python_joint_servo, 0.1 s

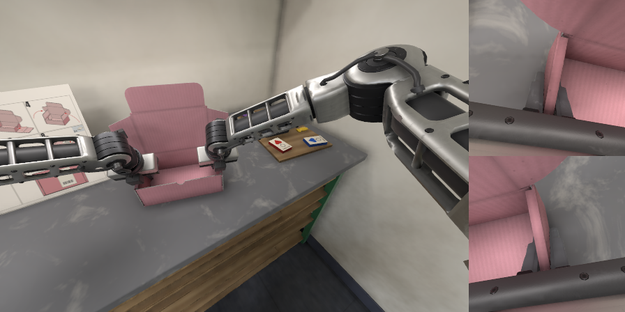R joints 102 14 -123 88 -111 53 -96, 563 -44 826, 51 3 -86, 5 -100 0, 10. L joints 94 39 -111 99 -121 60 -105, 554 176 825, 51 3 -86, 5 -100 0, 10. Torso joints 332. Base. Head -11 39. Camera 124 -17 1216, 76 -15 -63, -20 -98 0
right.servo_j([1.787, 0.243, -2.142, 1.540, -1.935, 0.917, -1.676])
right.gripper.move(0.010)
left.servo_j([1.639, 0.685, -1.929, 1.730, -2.109, 1.053, -1.830])
left.gripper.move(0.010)
torso.move(0.332)
base.move(0.000, 0.000, 0.000)
head.move(-0.200, 0.680)

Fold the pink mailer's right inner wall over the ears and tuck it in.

right.servo_j([1.785, 0.241, -2.136, 1.542, -1.934, 0.880, -1.749])
right.gripper.move(0.009)
left.servo_j([1.638, 0.723, -1.935, 1.825, -2.172, 1.124, -1.689])
left.gripper.move(0.009)
head.move(-0.198, 0.680)
